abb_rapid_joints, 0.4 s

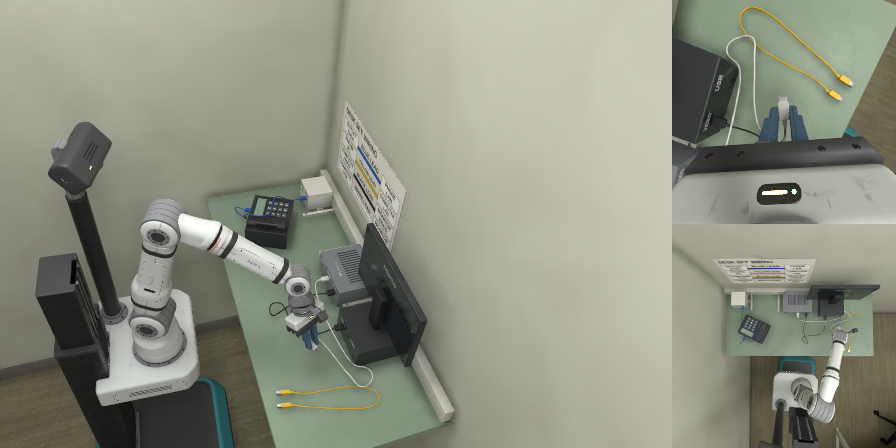R joints 21 6 114 -18 45 51, 490 -214 125, 17 -30 -94, -87 -49 0, 15. Torso joints 427. Base. Camera 187 -1031 1458, 27 66 -70, 96 -28 10
MoveAbsJ [20.6,6.4,114.3,-18.2,45.3,51.1], vmax, fine, tool0;
g_MoveTo 14.8;
Set_torso [427.3];
Set_base [0.0,0.0,0.0];

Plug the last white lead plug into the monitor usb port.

MoveAbsJ [22.0,8.7,114.5,-11.5,38.7,28.3], vmax, fine, tool0;
g_MoveTo 7.6;
Set_base [0.1,0.0,0.0];
